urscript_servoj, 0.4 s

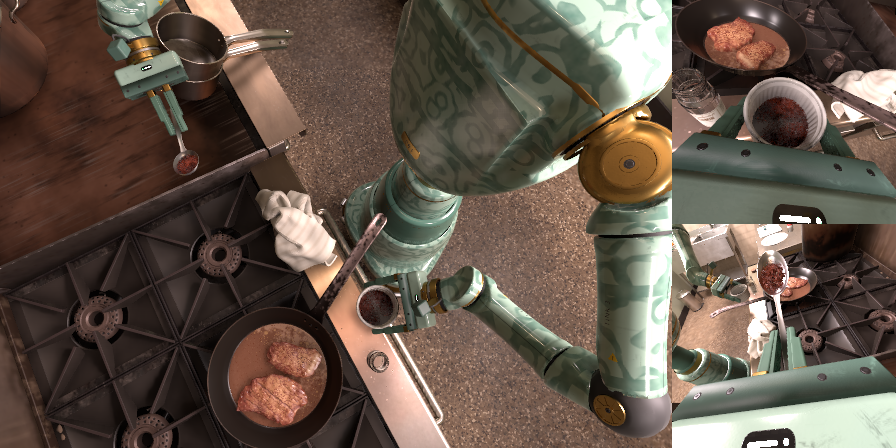R joints 62 49 -63 70 157 -83 -58, 528 -225 1204, 8 88 -46, 100 -9 0, 10. L joints 53 63 -120 120 -29 -60 132, 349 238 1002, 79 -29 -53, -34 -94 1, 88. Torso joints 539. Camera 451 241 1907, -13 -22 -97, -87 48 1
servoj([1.0827, 0.8638, -1.1018, 1.2153, 2.7357, -1.4484, -1.0199]) # right
rq_move(231) # right
servoj([0.9268, 1.1064, -2.0934, 2.1010, -0.4992, -1.0486, 2.3026]) # left
rq_move(52) # left
set_torso([0.539])

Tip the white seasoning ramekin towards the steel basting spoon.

servoj([1.0813, 0.8652, -1.1005, 1.2168, 2.7381, -1.4484, -1.0210]) # right
rq_move(255) # right
servoj([0.9016, 0.9322, -2.0708, 1.8688, -0.4964, -1.0087, 2.3794]) # left
rq_move(79) # left
